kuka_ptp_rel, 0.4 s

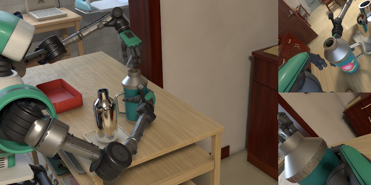R joints 59 22 -60 78 107 -20 25, 602 115 115, -15 97 -21, 99 16 1, 96, tips 16 -10 123, 22 106 124, 5 101 127, -12 101 123, -28 99 105. L joints 97 25 -51 36 94 -99 -70, 646 222 229, 1 -1 -100, -11 99 -1, 63, tips 15 -8 124, 24 -86 126, 7 -85 125, -10 -40 66, -22 -39 59. Torso joints 207. Base. Camera -106 -1211 834, 43 79 -42, 86 -50 -6

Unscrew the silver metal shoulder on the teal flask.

R: GRIP(83.8)
L: PTP_REL {A1 7.16, A2 -9.88, A3 0.40, A4 -9.60, A5 0.21, A6 -9.62, A7 -9.49}
L: GRIP(63.2)
L: SET_little({little_x 0.7, little_y 0.1, little_z 1.3})
